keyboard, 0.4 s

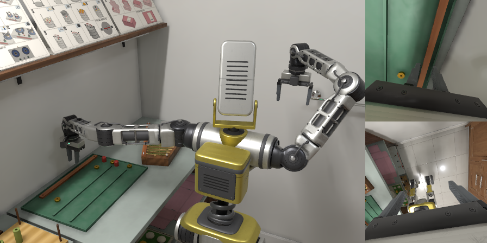R 462 526 1339, 0 100 0, 90 0 -44, 110. L -545 867 1429, -9 99 4, -92 -10 39, 30. Base. Camera 960, 0 42 91, 100 1 0

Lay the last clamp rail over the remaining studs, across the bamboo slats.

L> a14 f32 s13 e1
